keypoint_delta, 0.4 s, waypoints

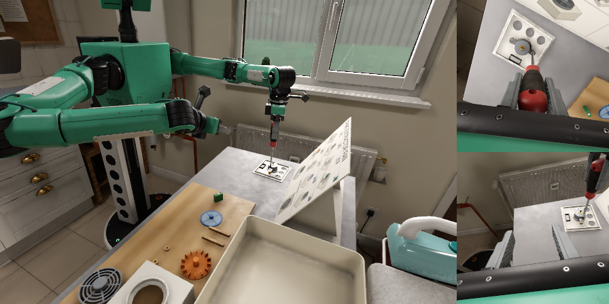R -37 291 719, 39 46 80, 90 -1 -44, 56. L 186 340 797, 0 100 0, -19 0 -98, 33. Base. Camera 525, 1 47 88, 100 -3 0

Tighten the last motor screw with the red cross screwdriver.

R500500500 L501500501523500537477500464 B500500500
